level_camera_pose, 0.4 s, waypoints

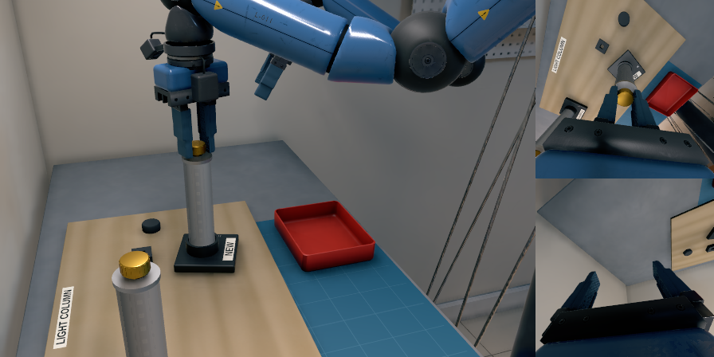R -10 280 1054, -47 88 -1, 1 0 -100, 94. L -106 276 695, 0 100 -1, 79 0 61, 27. Base. Camera 484, 0 43 90, 100 0 0
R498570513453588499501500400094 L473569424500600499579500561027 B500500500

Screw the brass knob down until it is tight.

R497570513 L473569424500600499600500498021
